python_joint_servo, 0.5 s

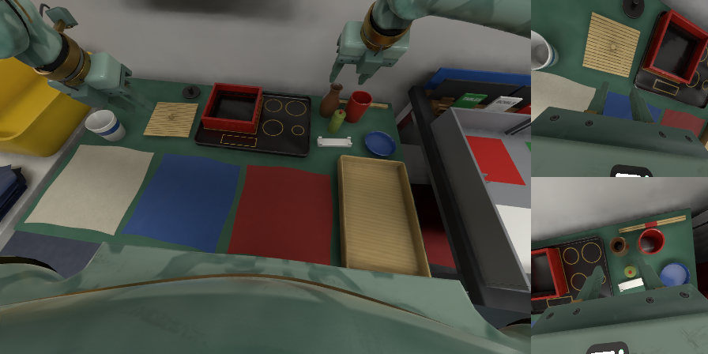R joints 112 36 -94 101 107 -97 96, 596 -152 161, 38 1 -92, 0 -100 -1, 59. L joints 107 80 -87 128 112 -93 82, 466 326 147, 33 -11 -94, 7 -99 14, 38. Torso joints 228. Base. Head 6 64. Camera 176 6 440, 43 4 -90, 10 -100 0
right.servo_j([1.959, 0.631, -1.633, 1.762, 1.862, -1.684, 1.673])
right.gripper.move(0.059)
left.servo_j([1.874, 1.388, -1.520, 2.228, 1.962, -1.618, 1.432])
left.gripper.move(0.038)
torso.move(0.228)
base.move(0.000, 0.000, 0.000)
head.move(0.098, 1.120)

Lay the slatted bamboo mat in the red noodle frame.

left.servo_j([1.899, 1.388, -1.522, 2.228, 1.921, -1.727, 1.436])
head.move(0.099, 1.118)
